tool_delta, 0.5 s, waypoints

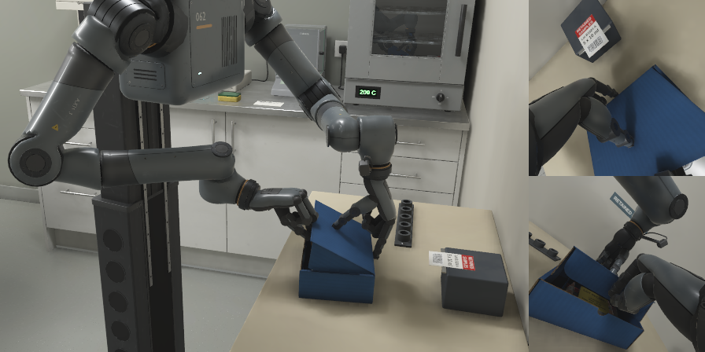R 103 516 1073, 58 80 -17, 77 -60 -21, 0, tips 13 36 123, 23 45 123, 6 44 69, -13 42 61. L 198 524 1073, -56 82 15, -81 -57 10, 54, tips 18 -4 126, 29 -105 124, 6 -44 75, -13 -40 67. Base. Camera 613, 0 35 94, 100 -1 0

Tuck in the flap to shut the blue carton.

R501499501501500500500t501504499i501506501m500500500r500500500 L499499503501500500511t499514497i500502501m500500500r500500500 B500500500
